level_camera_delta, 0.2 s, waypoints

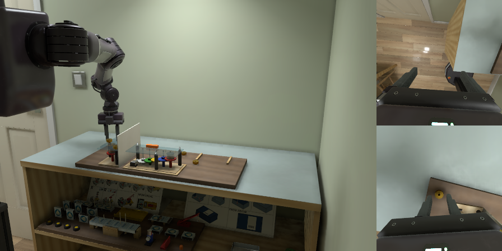R -355 438 1428, 0 100 0, 100 0 2, 36. L -800 207 1456, 0 100 0, 95 0 -32, 110. Base. Camera 497, 0 25 97, 100 0 0

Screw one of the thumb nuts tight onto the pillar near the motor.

R500514499500499500500 L500500500500500500500 B500500500
